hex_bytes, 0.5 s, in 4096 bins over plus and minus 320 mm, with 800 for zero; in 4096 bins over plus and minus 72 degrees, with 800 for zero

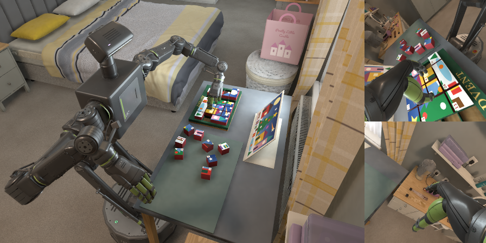R -174 732 489, 0 100 -1, 93 0 -36, 96, tips 15 -12 123, 21 106 124, 4 106 125, -13 107 122, -28 104 102. L 142 1062 1306, -1 100 3, 37 -2 93, 59, tips 15 -11 124, 23 -85 125, 6 -84 125, -10 -40 62, -22 -40 54. Base. Camera 1909, -3 68 73, 100 4 0

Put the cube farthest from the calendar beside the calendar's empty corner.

7FD7FF8018008008000008008008008008008008008008008008008008008008007535427B18097FC7D36C98008008008008068008008008008018028117FE804813800800800
